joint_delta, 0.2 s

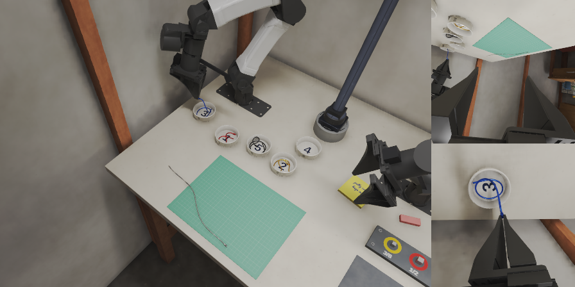R joints -36 -30 135 60 86 32, 214 -372 83, 24 -10 -96, 90 38 19, 4. L joints 15 -38 131 47 56 -34, 259 170 160, 38 -68 -63, 88 48 1, 75. Camera 777 185 831, -47 -40 -78, -65 76 -1

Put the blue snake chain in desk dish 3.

R542493563444500503496
